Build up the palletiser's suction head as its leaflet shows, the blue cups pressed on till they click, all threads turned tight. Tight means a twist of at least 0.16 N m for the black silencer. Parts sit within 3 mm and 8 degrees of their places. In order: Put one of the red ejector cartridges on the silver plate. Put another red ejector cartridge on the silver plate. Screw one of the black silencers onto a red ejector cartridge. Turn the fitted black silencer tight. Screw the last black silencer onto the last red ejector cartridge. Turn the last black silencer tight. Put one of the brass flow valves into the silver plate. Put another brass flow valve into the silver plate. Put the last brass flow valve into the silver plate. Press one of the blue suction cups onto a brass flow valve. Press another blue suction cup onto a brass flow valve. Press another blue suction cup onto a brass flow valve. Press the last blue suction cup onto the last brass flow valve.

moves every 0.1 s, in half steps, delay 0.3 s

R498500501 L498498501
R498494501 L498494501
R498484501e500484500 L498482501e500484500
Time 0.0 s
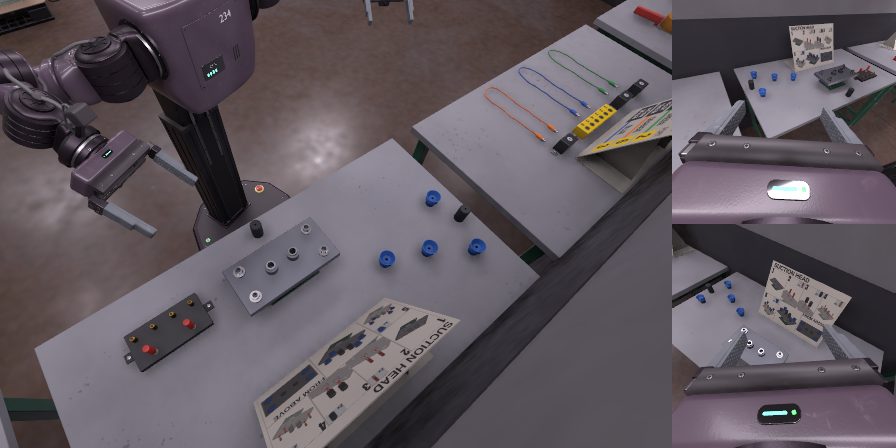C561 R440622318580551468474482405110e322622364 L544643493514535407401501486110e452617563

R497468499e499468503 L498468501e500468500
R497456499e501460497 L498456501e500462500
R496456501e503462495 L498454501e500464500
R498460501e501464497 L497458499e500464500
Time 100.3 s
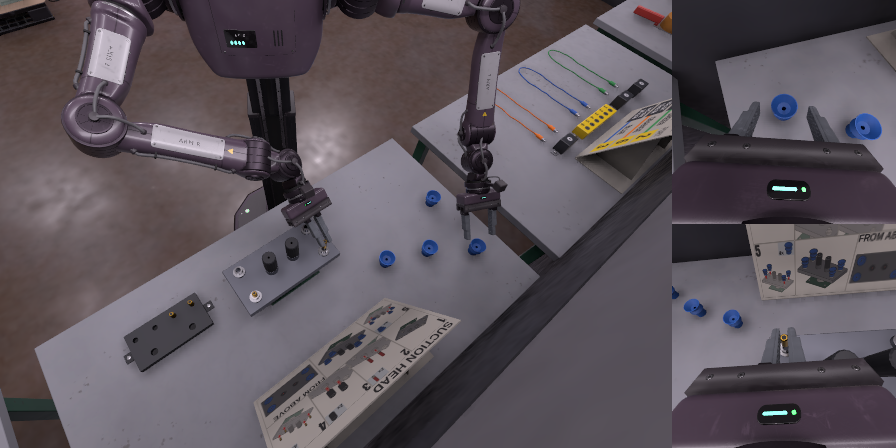C561 R504695338549563440423500436010e397619357 L615713358519565426403500475068e588602446

hold
R498502501
R498504501
R498506501
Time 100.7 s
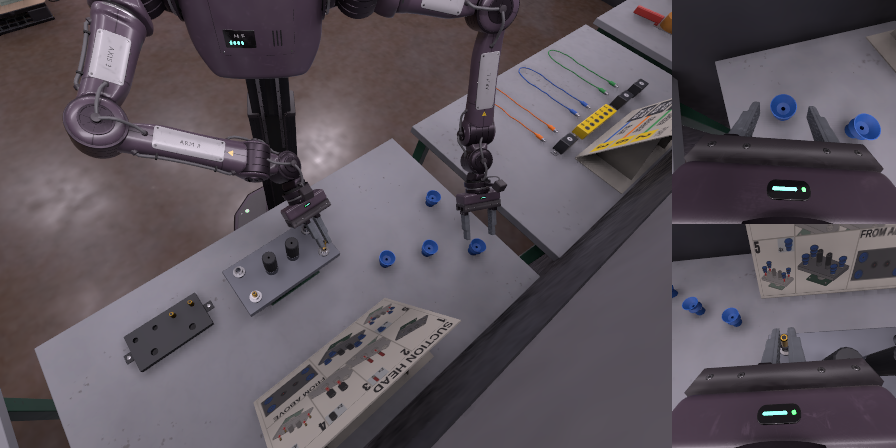C561 R504696339550563441423500436010e397619357 L615713358519565426403500475068e588602446

R497508503
R497510503
R498510501
R498508501
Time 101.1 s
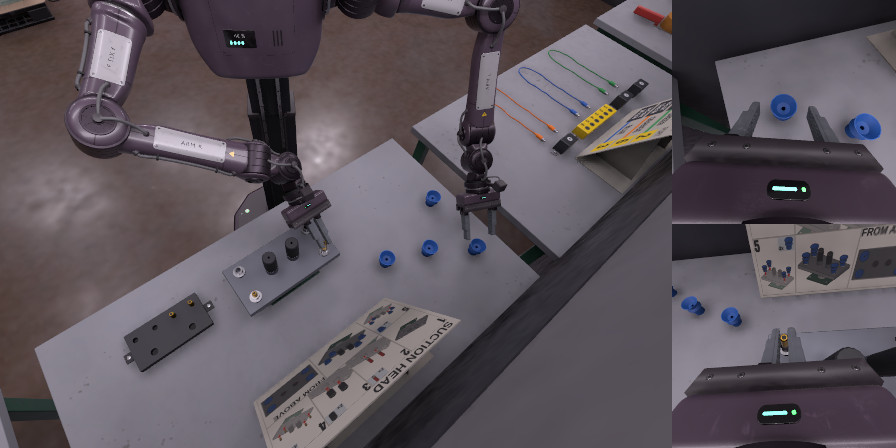C561 R504697338550563441423500436010e398619357 L615713358519565426403500475068e588602446

R499508503
R497508503
R496508501
R498510501
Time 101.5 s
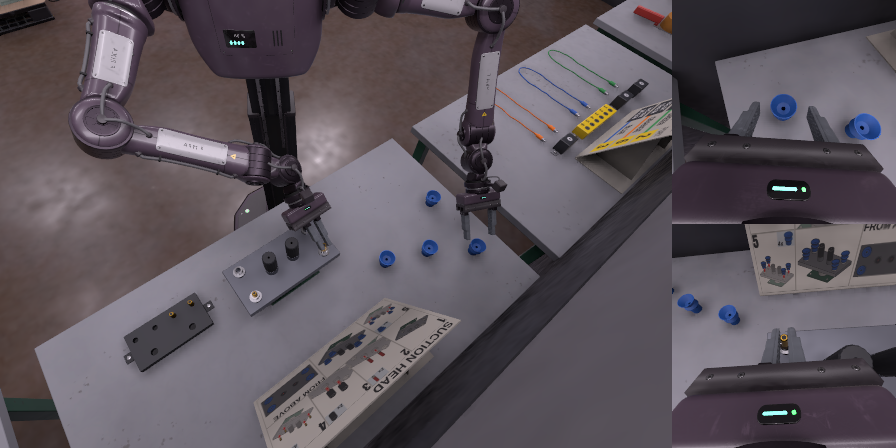C561 R504699338550563441423500436010e399620357 L615713358519565426403500475068e588602446

R498508501500500500516
R499504503
hold
hold
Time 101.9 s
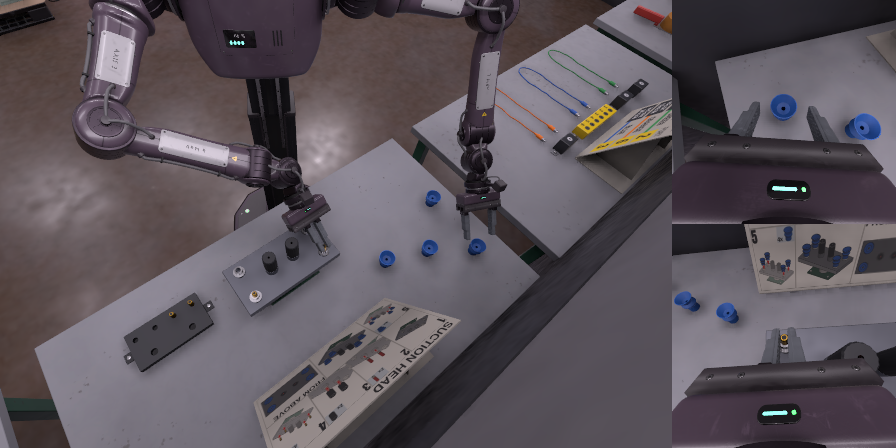C561 R504702338550563441423500436010e400620357 L615713358519565426403500475068e588602446

hold
hold
hold
R496498501
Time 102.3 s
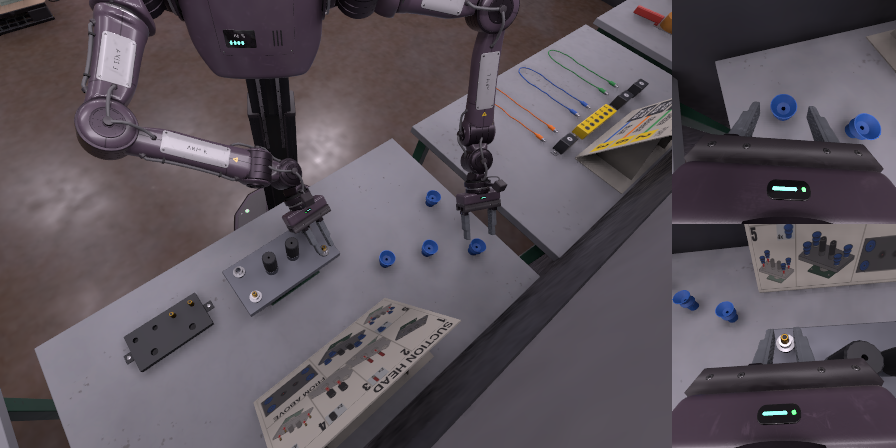C561 R504702338550563441423500436026e400621357 L615713358519565426403500475068e588602446

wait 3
R494472506
R488444508500500500503
R477422499500502500500
R462416487500504500500
R445436461500506500500
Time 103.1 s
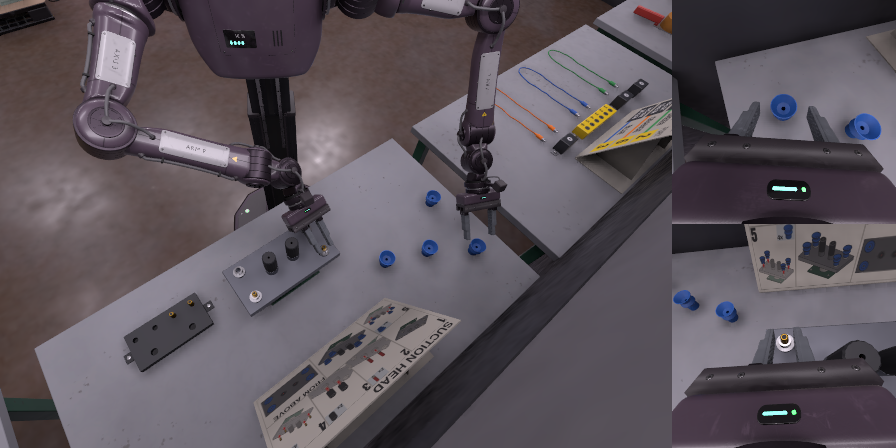C561 R504700339550564441423500436026e399620357 L615713358519565426403500475068e588602446

R434466437500506500500
R429496424500506500500
R431514422500506500500
R427526425501506502500
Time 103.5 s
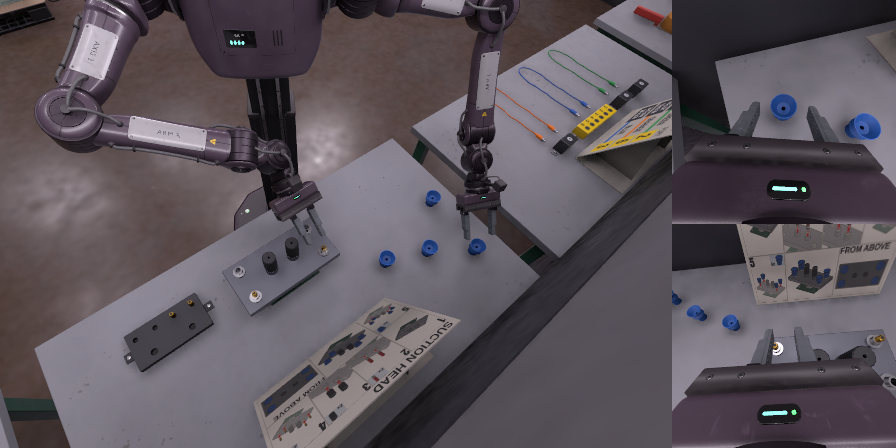C561 R496684335548564440422500438029e387615357 L615713358519565426403500475068e588602446

R423528432500506500500
R418530440500506500500
R410532449500506500500e461490517
R405532459500504500500
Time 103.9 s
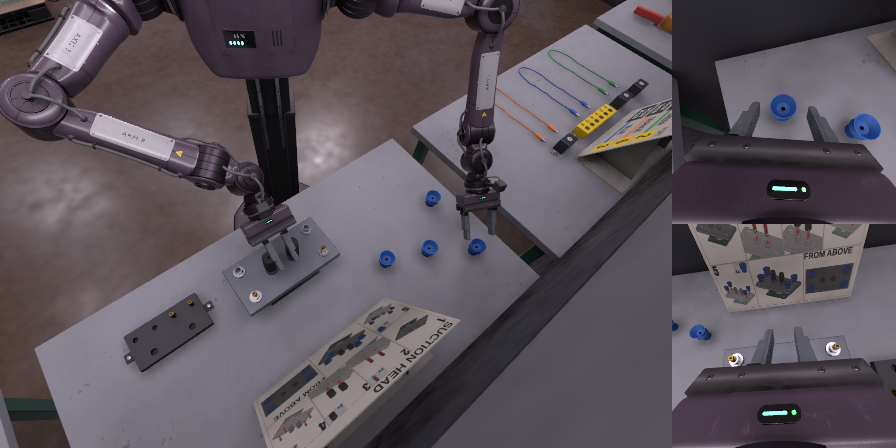C561 R481686318545564438419500442029e375611359 L615713358519565426403500475068e588602445

R402530469500504500500
R398532478500506500500
R396530485500506500500
R394530492500506500500
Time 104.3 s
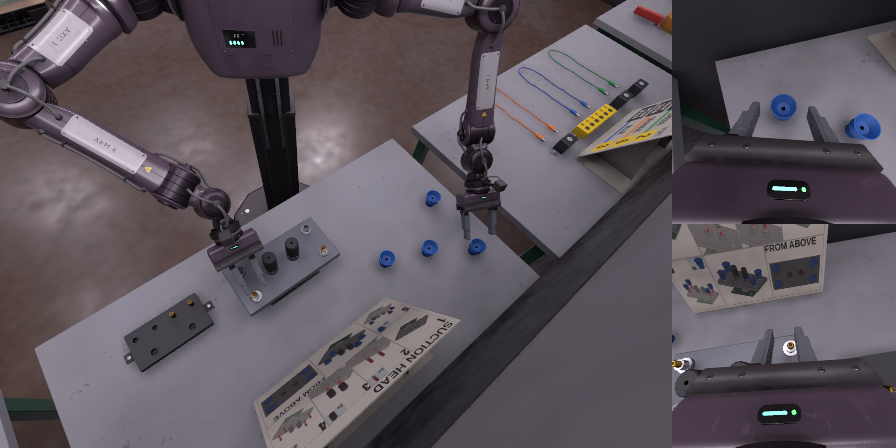C561 R462693306542564436417500445029e366609364 L615713358519565426403500475068e588602445

R396528496500506500500e462496531
R397530500500506500500e467498529
R397530500500506500500e470500531
R399534501500506500500e471510535
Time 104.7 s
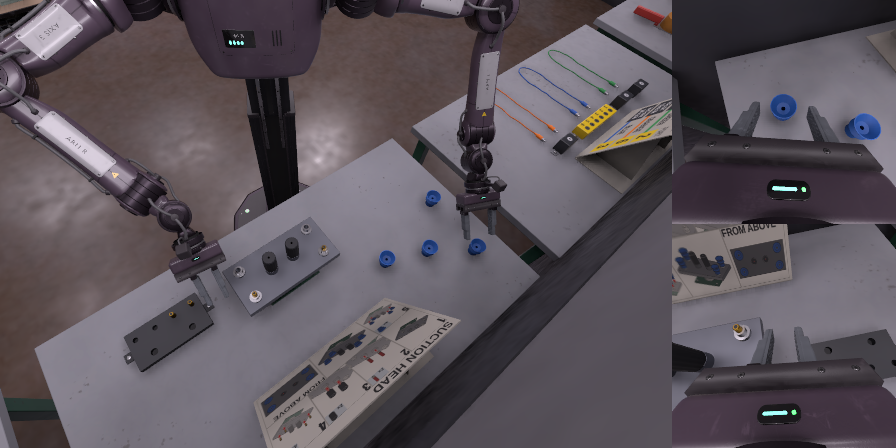C561 R439700301539565435414500449029e355609371 L615713358519565426403500475068e588602445

R408534500500506500500e475516533
R431530501
R458522501
R483512499
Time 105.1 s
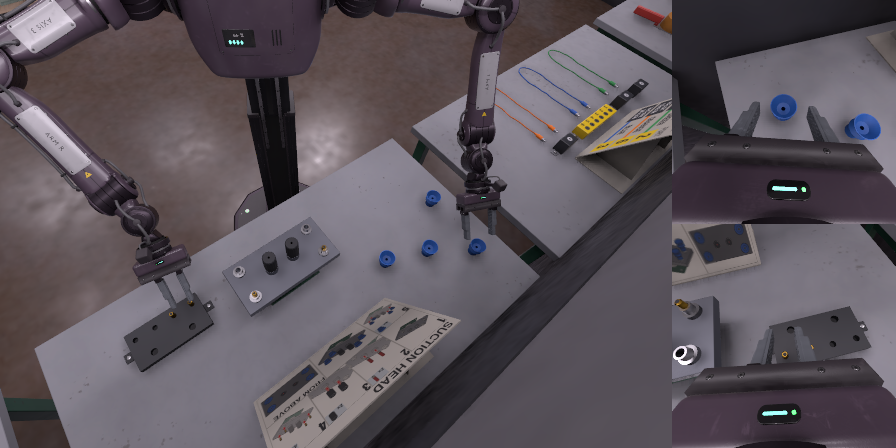C561 R417708301536565433412500453029e347609379 L615713358519565426403500475068e588602445

R496504501
hold
R499498503
R498500501
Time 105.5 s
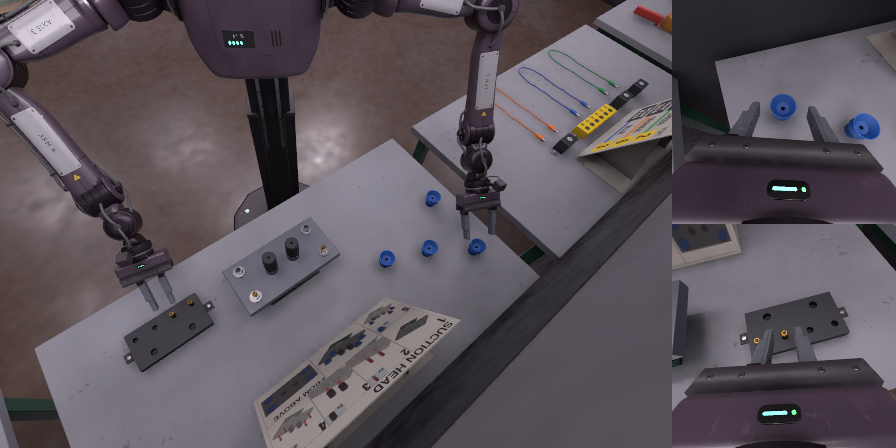C561 R407713300535565433411500454029e345611382 L615713358519565426403500475068e588603445

R504516492
R509532482498502501471
R508534480
R506528486500500500500
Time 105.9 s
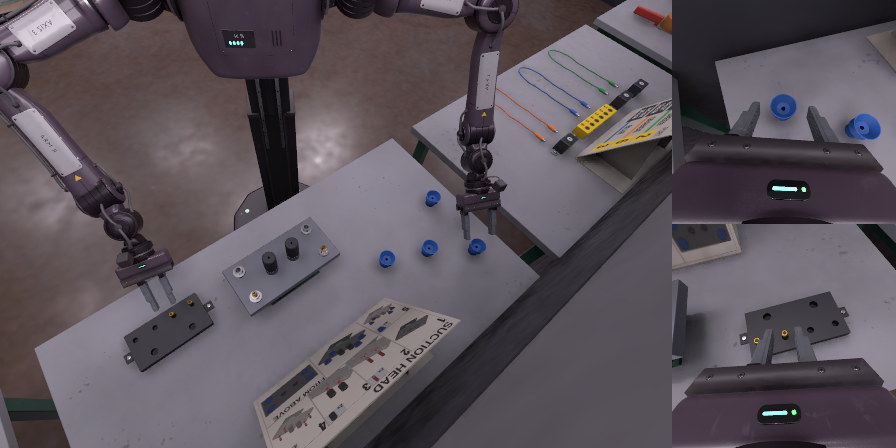C561 R407713300535565432411500454029e345611382 L615713358519565426403500475068e588603445

R503514495
hold
hold
hold
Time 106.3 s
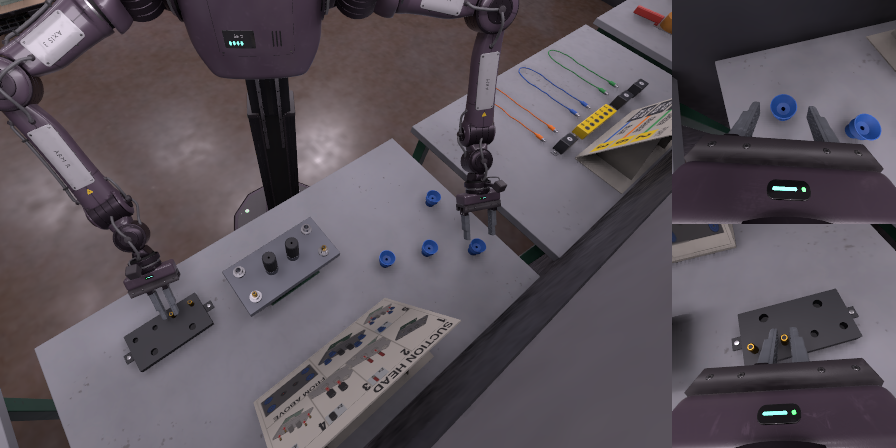C561 R409720296535565432411500454011e350616378 L615713358519565426403500475068e588603445

R498500501
hold
R499496503
R499482503
R501466504
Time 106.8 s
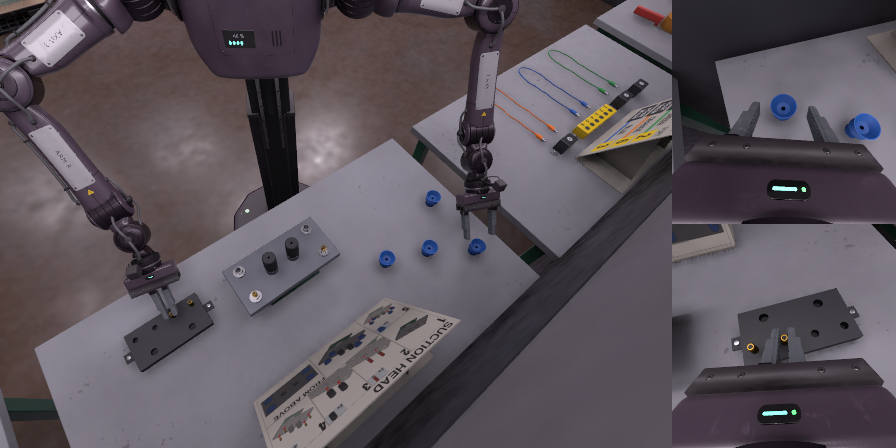C561 R409720296535565432411500454010e351616378 L615713358519565426403500475068e588603445

R519452515
R540446527
R558446536
R570448542
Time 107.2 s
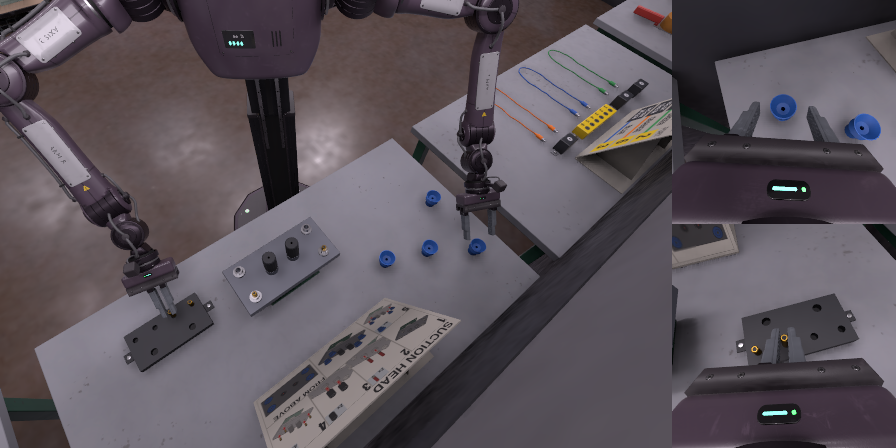C561 R410716297534565432411500455010e349614379 L615713358519565426403500475068e588603445

R576452547e507490489
R576456547e512490484
R576458547
R575460549
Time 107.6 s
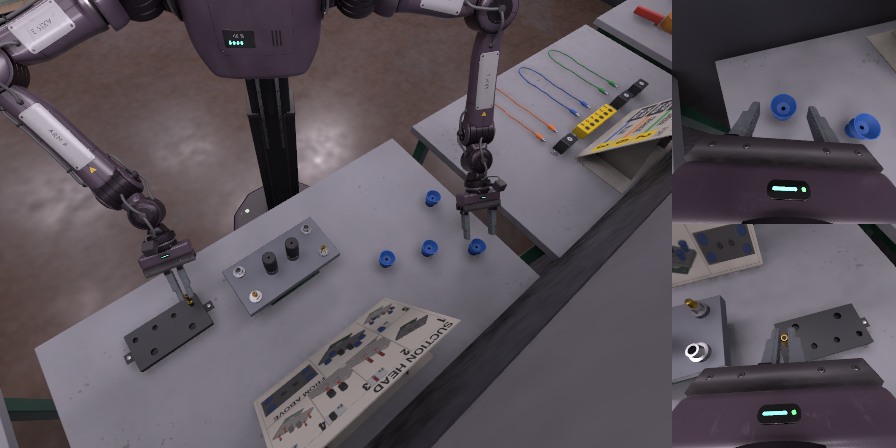C561 R424704305534565432411500455010e346610380 L615713358519565426403500475068e588603445

R575466549
R569476545500502500500
R548496531
R524512515
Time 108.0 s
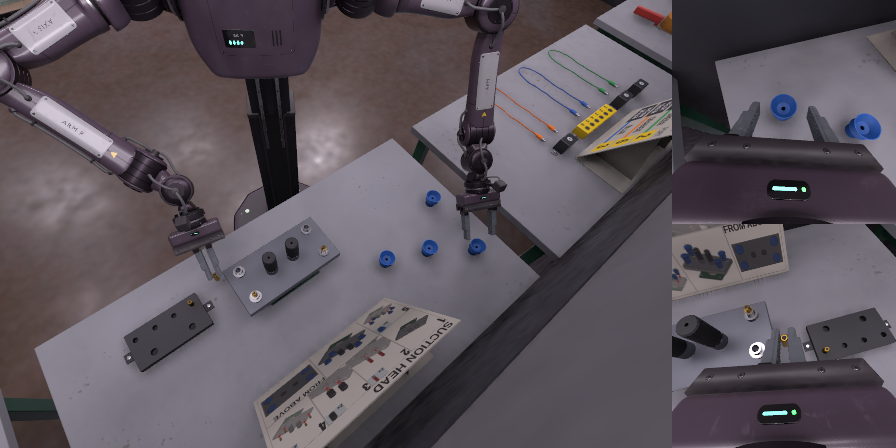C561 R441695316535565432411500454010e349609377 L615713358519565426403500475068e588602445

R506512506
R497504503
hold
hold
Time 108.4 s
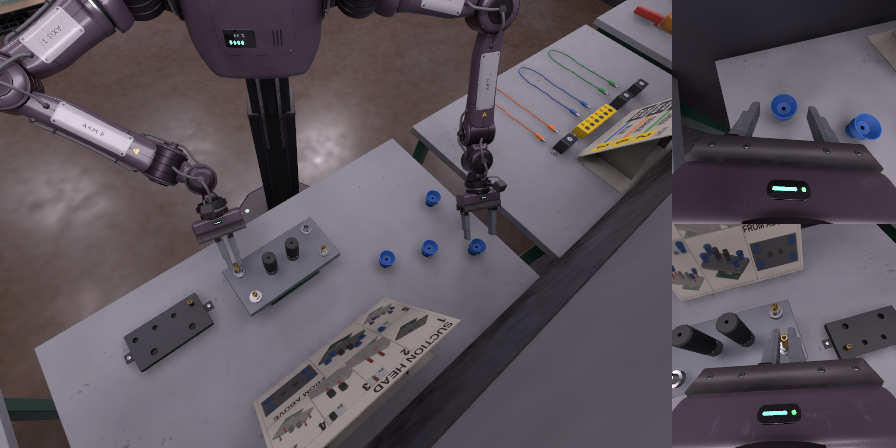C561 R450695321534565432411499455010e354613373 L615713358519565426403500475068e588602445

hold
R500500500
R498504501
R498508501
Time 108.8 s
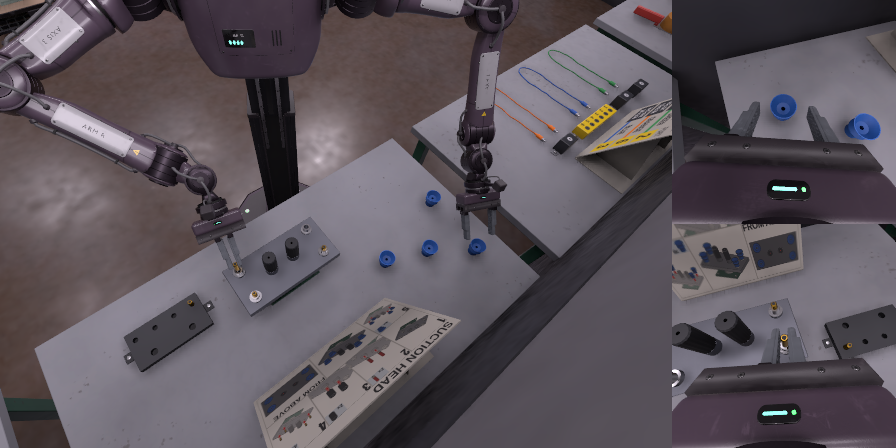C561 R450695321534565432411500455010e355613373 L615713358519565426403500475068e588602445

R498508501
R497508503
R497510503
R497510503
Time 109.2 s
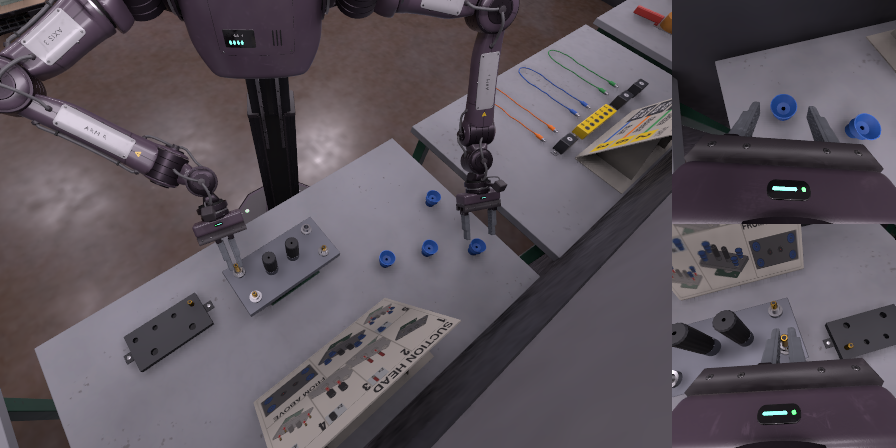C561 R450697321534565432411499455010e355613372 L615713358519565426403500475068e588602445

R499510503
R498510501
R496510501
R497508503
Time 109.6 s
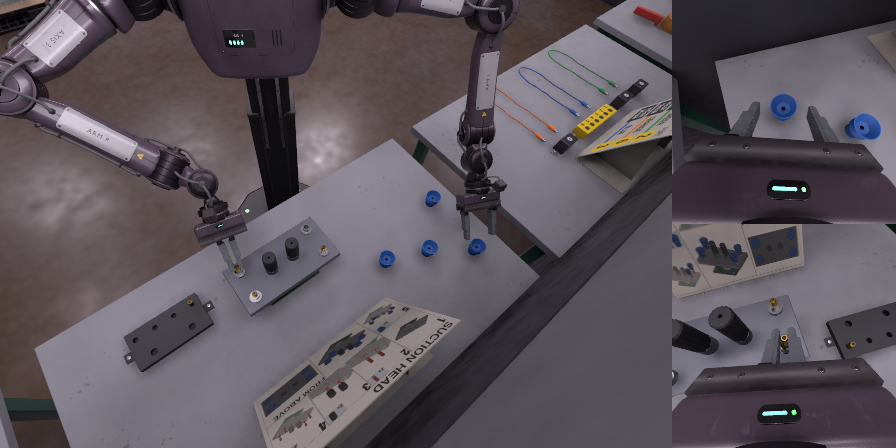C561 R450699321534565432411500455010e356614372 L615713358519565426403500475068e588602445

R499508503500500500516
hold
hold
hold
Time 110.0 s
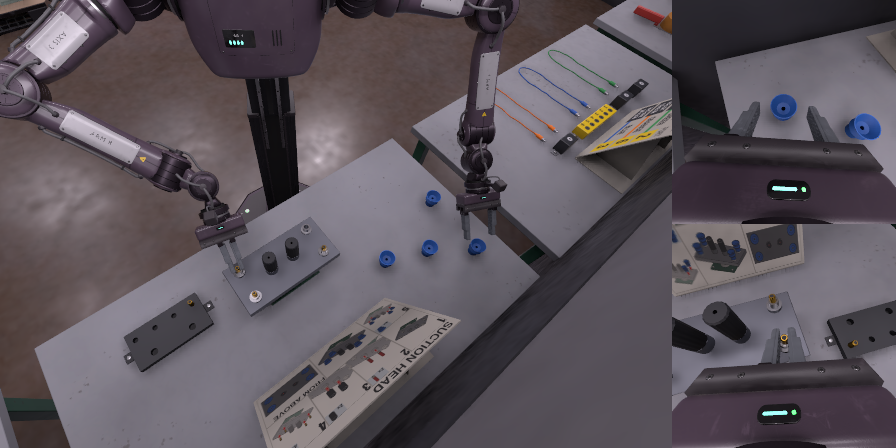C561 R450701321534565432411500455010e357616372 L615713358519565426403500475068e588602445

hold
hold
hold
hold
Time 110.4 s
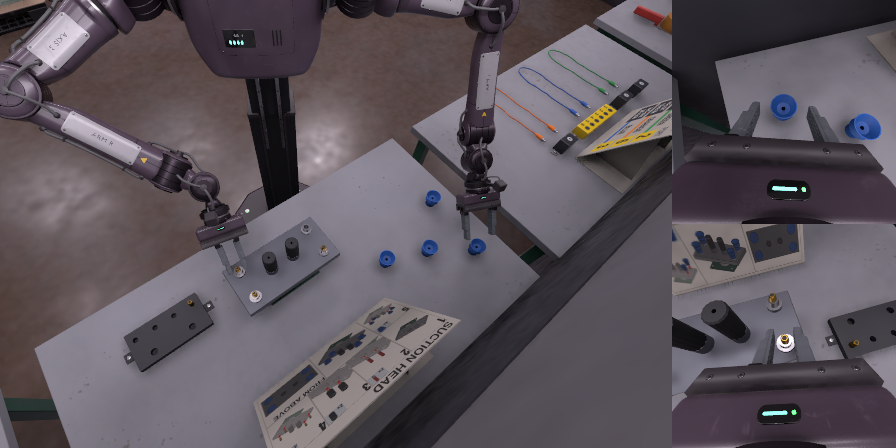C561 R450702321534565432411499455026e357616371 L615713358519565426403500475068e588602445

R489474512e489484504
R476456518
R446474501499502498500
R417508476500504500500
R405532461500506500500
R408544456500506500500
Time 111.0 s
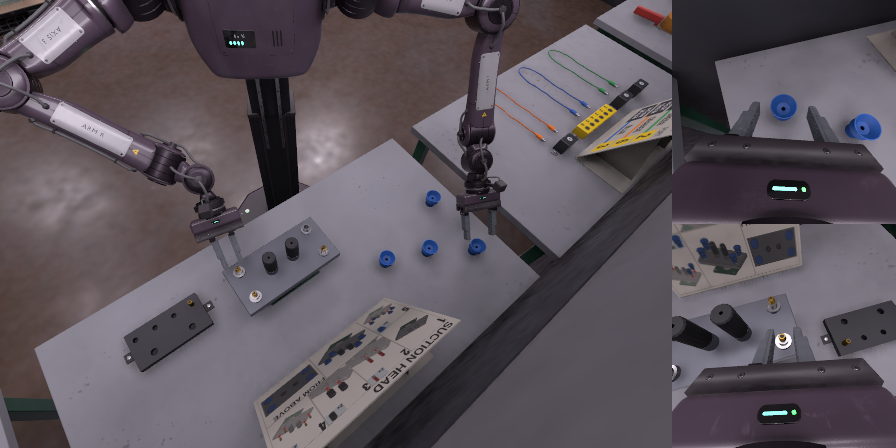C561 R447696323534565432411500455026e354613373 L615713358519565426403500475068e588602445

R415552458500506500500
R424550461500508500500e501506502
R446542475e508508493
R468530485
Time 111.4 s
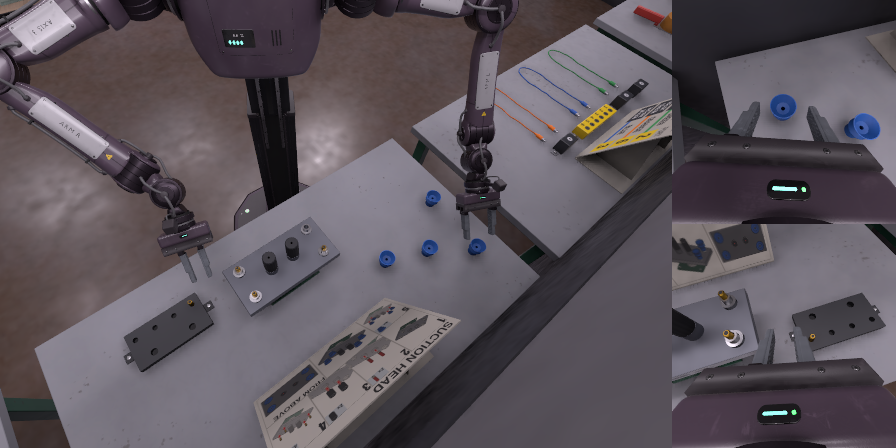C561 R427704314531565430409500459026e346611380 L615713358519565426403500475068e588603445

R484518495500502500500
R494504500
hold
hold
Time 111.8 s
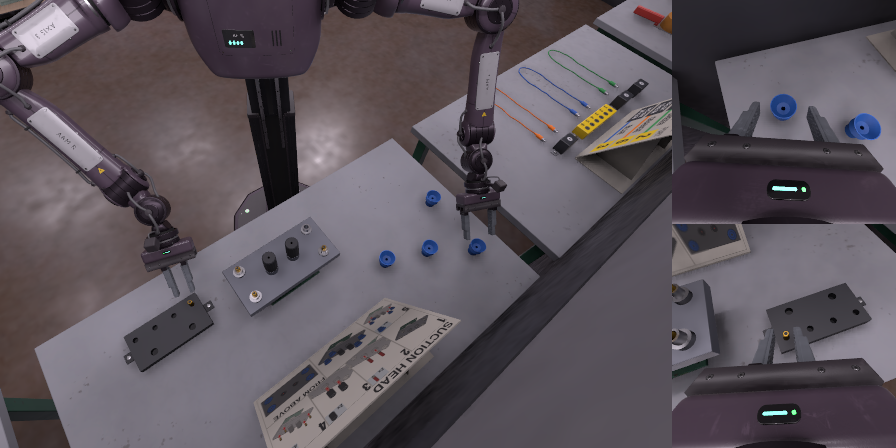C561 R417713308529565430407500462026e347612380 L615713358519565426403500475068e588603445

R503518491 L501512491
R506536481 L503526482
R508538480 L503536478
R506528486500500500474 L505536477500500500460
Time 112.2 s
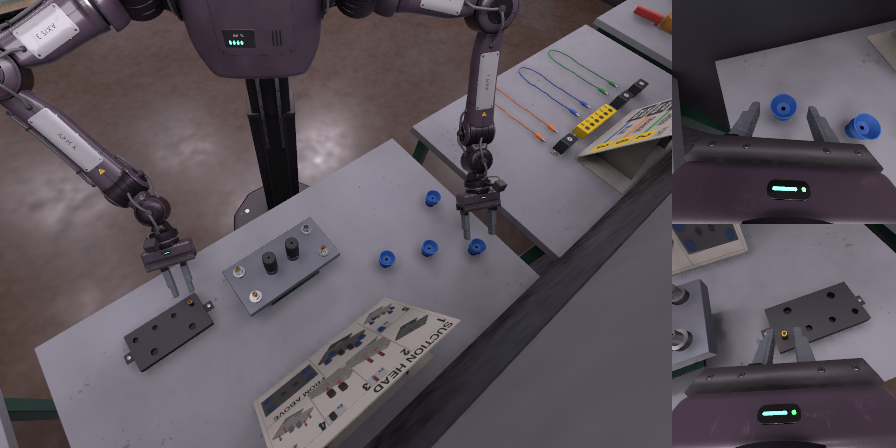C561 R417713308528565429407500463026e347613380 L615713358519565426403500475068e588602445

R502512493 L503528482500500500460
L501516489500500500460
L499504496
hold
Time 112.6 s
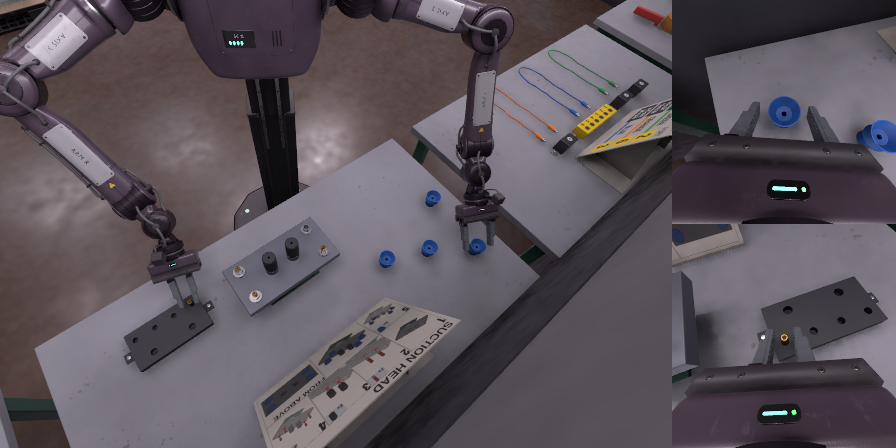C561 R419721304528565430407500463026e352617376 L617722352519565426403500476068e587609437

L499498503500500500460
L499500503500500500490
L499498503500500500490
L497498503500500500490
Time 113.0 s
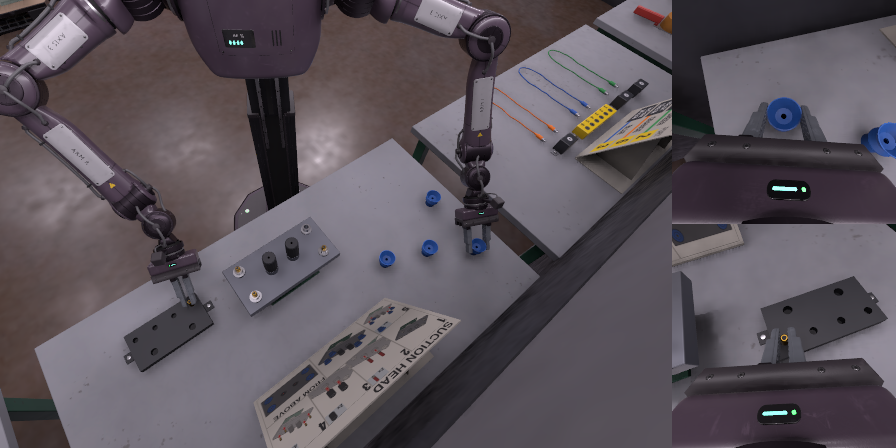C561 R418720304528565430407500463010e352618376 L617723352519565426403500476044e586611434

hold
R499500503
L498498501
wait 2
R499480503 L485480500
R502462508 L468460498
R515452533500496500500 L441450494500502500500
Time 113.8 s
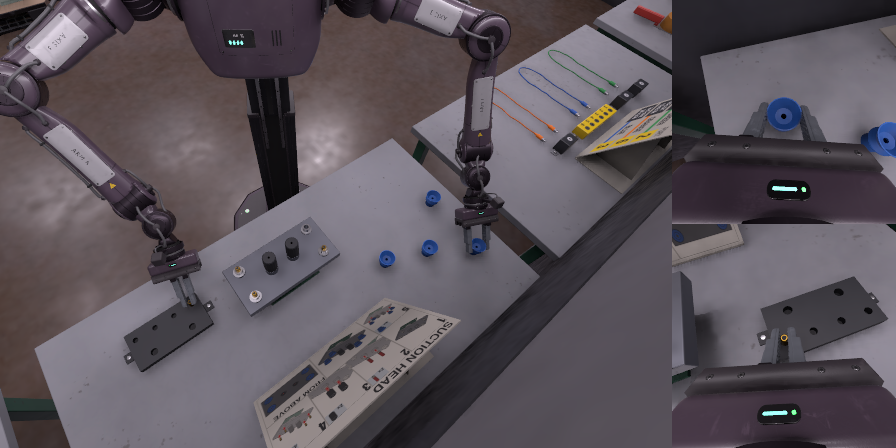C561 R419721304528565429407500463010e353618376 L617723352518565426403500476044e586611434

R529452562500490500500 L416450494500506500500
R540460584502486499500 L403452492500506500500
R547468592502482499500 L400458490500506500500
R552472595500480500500 L401462488500506500500
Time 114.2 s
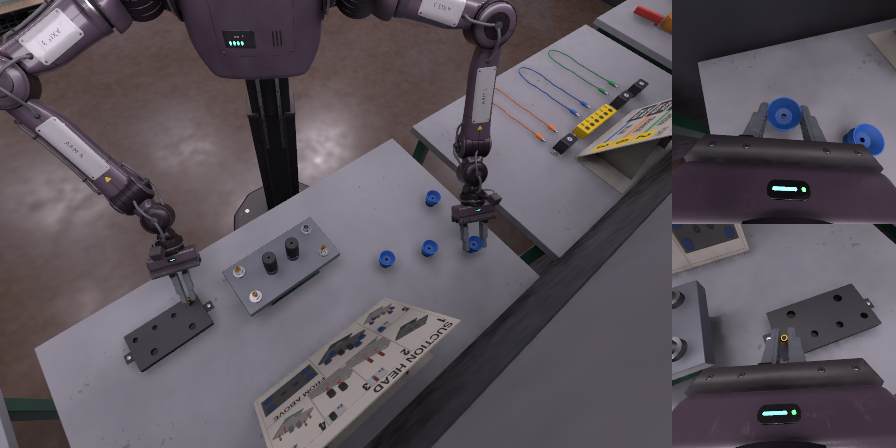C561 R420714307529565430408500462010e349614378 L610717351518565426403500476044e588606440

R557474591500480500500 L402462490500506500500
R567474583500482500500 L400462490498506501500
R575474577500482500500 L400464490498506501500
R585472567500480500500 L400464490500506500500
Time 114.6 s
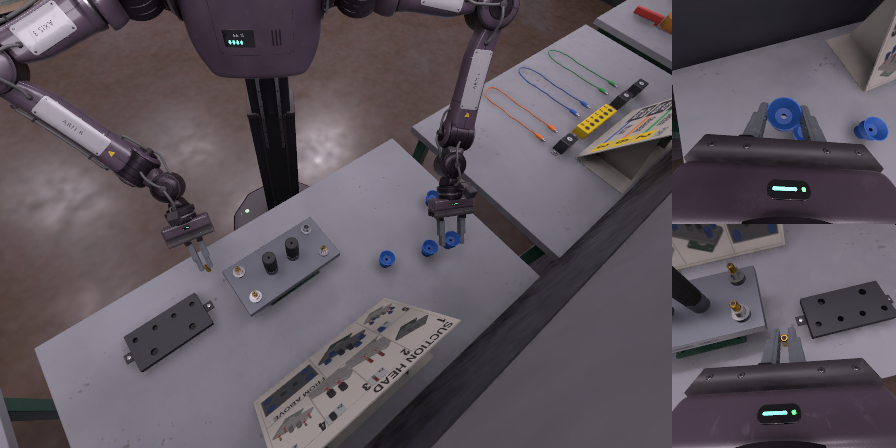C561 R430706326537566435413500450010e344612383 L589707348515565426402500480044e588601446

R592472556502480499500 L403464492500506500500
R598472544502482499500 L405464491500506500500
R602474534500482500500 L411468491500506500500
R605474527499480498500 L432474492
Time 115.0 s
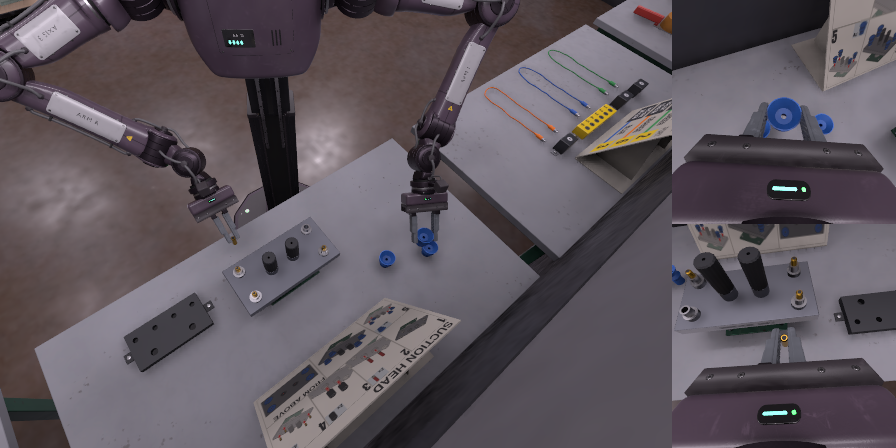C561 R447700343546566441421499438010e347614381 L567699346512565425401500485044e589601446

R605476521499480498500 L455482498
R602482517497482499500 L477490501501502502500
R596490517497484499500 L492496502
R566506515499490498500
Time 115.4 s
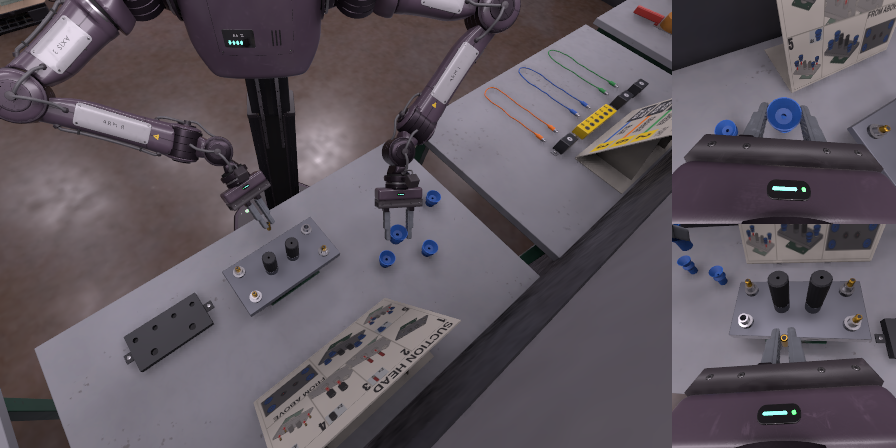C561 R470695351554566449431500427010e359619371 L549693343509565424401500488044e588603442

R532518509
R508514504
hold
R496498501
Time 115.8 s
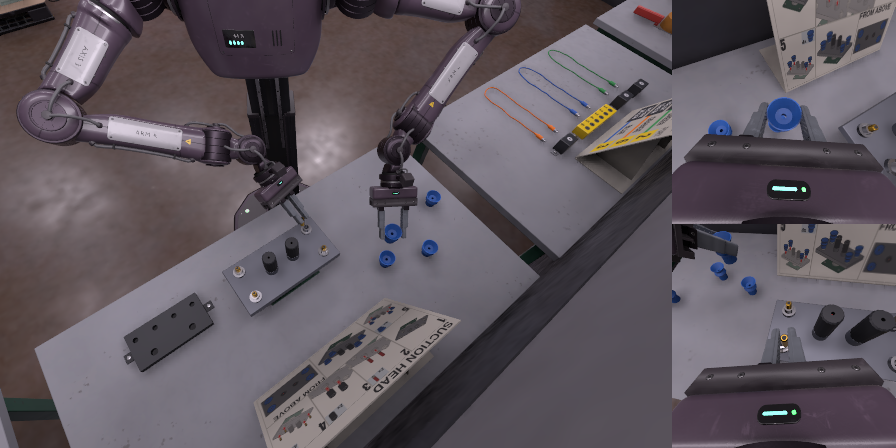C561 R490693354560565454440500420010e374624365 L546692343508565425401499489044e588603441

hold
hold
R499502503
R498506501
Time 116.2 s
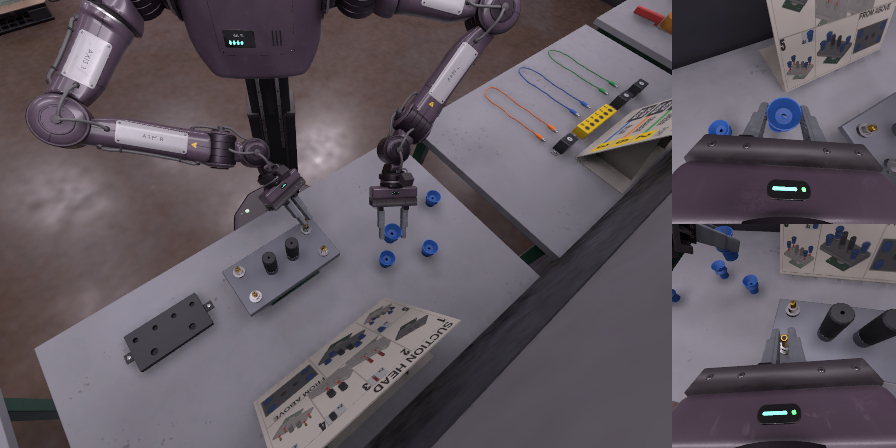C561 R491695354561565454440500420010e375625365 L546692343508565425401500489044e588603441

R498508501
R497508503
R497510503
R497510503
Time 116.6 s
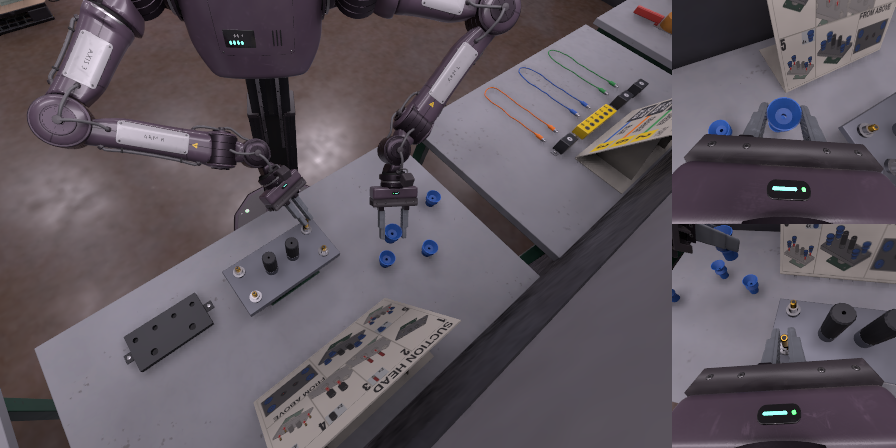C561 R492696354561565454440500420010e376626364 L546692343508565425401499489044e588603441

R499510503
R498508501
R496508501
R497508503
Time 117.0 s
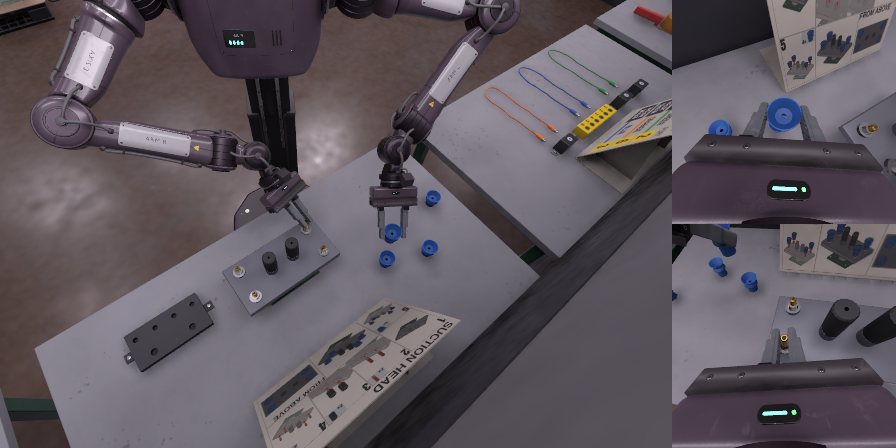C561 R491698354561565454440500420010e376626365 L546692343508565425401499489044e588603441

R499510503
R498508501500498500516
R496504501
hold
